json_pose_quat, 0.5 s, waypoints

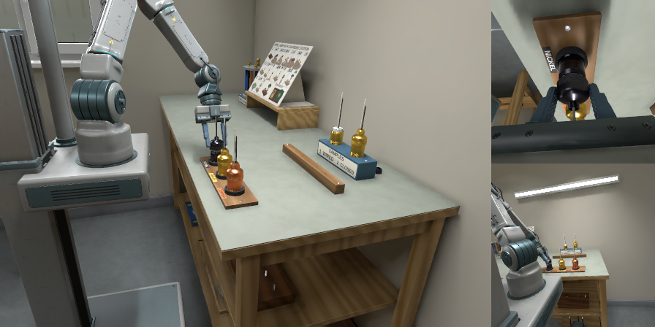R 387 51 84, 3 -49 -87, 100 6 0, 46. Base. Camera 215 -931 432, 25 89 -39, 97 -26 2
{"arm": {"position": [0.387, 0.051, 0.084], "rotation": [0.188, 0.662, 0.704, -0.174], "gripper": 0.046}, "base": [0.000, 0.000, 0.000]}

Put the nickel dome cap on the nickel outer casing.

{"arm": {"position": [0.387, 0.051, 0.075], "rotation": [0.183, 0.680, 0.687, -0.179], "gripper": 0.036}}
